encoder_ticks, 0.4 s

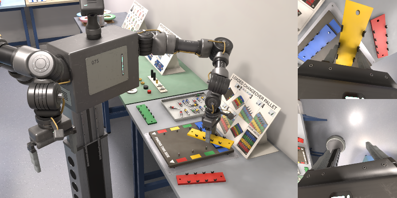R joints -26 135 29 107 -72 36 134, 452 -445 462, 0 0 -100, 0 -100 0, 110. L joints 80 53 -103 112 -72 -14 -18, 435 354 127, 1 0 -100, 24 -97 0, 55. Torso joints 931. Base. Camera 1224 -798 1107, -63 60 -49, 69 72 -1
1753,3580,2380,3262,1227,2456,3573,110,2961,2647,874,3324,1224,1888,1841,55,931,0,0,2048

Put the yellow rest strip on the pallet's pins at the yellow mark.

1753,3581,2380,3262,1227,2456,3574,110,2984,2691,749,3614,1232,1761,1692,45,930,0,0,2048
